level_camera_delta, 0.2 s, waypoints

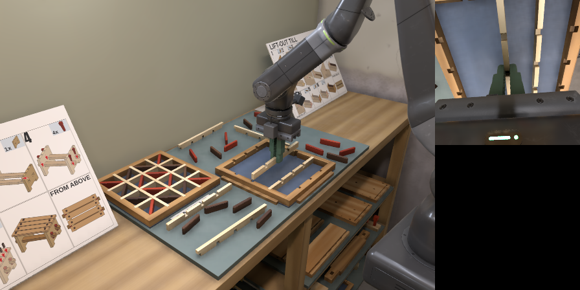R 156 515 928, 2 100 2, 75 0 -66, 7. Base. Camera 575, -1 46 89, 100 1 0

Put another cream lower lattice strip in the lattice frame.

R501501500500501500493
